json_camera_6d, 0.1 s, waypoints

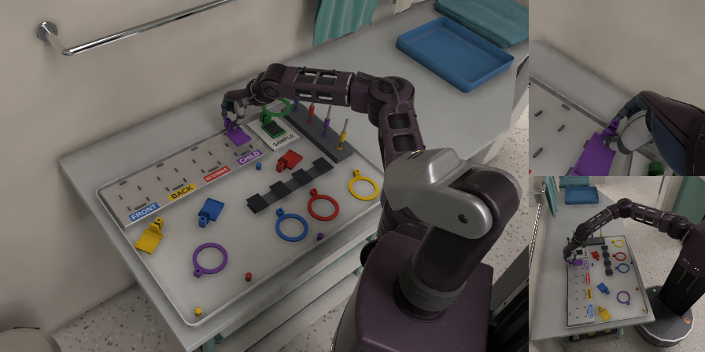R -87 -139 1237, -25 74 62, -62 -62 48, 14, tips 13 21 105, 13 58 105, 5 37 54, -9 35 48, -18 35 44. Base. Camera 1684, 7 -65 -76
{"arm": {"position": [-0.087, -0.139, 1.237], "rotation": [-0.741, 0.267, -0.617, -0.622, -0.619, 0.479], "gripper": 0.014, "thumb": [0.013, 0.021, 0.105], "index": [0.013, 0.058, 0.105], "middle": [0.005, 0.037, 0.054], "ring": [-0.009, 0.035, 0.048], "little": [-0.018, 0.035, 0.044]}, "base": [0.000, 0.000, 0.000]}

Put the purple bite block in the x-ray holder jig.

{"arm": {"position": [-0.087, -0.137, 1.240], "rotation": [-0.745, 0.262, -0.614, -0.614, -0.627, 0.479], "gripper": 0.000, "thumb": [0.013, 0.027, 0.103], "index": [0.014, 0.052, 0.103], "middle": [0.005, 0.036, 0.055], "ring": [-0.009, 0.035, 0.049], "little": [-0.018, 0.034, 0.044]}, "base": [0.000, 0.000, 0.000]}
